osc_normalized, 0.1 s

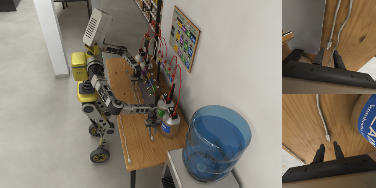R 410 -517 69, 0 -29 -96, 100 0 0, 29. L 405 72 68, 0 21 -98, -100 0 0, 29. Base. Camera 65 -1419 1321, 19 72 -67, 97 -22 4

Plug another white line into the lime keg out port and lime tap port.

[0.001, 0.000, -0.037, 0.000, 0.000, 0.000, 0.46, -0.006, 0.000, -0.037, 0.000, 0.000, 0.000, 0.46, 0.000, 0.000, 0.000]
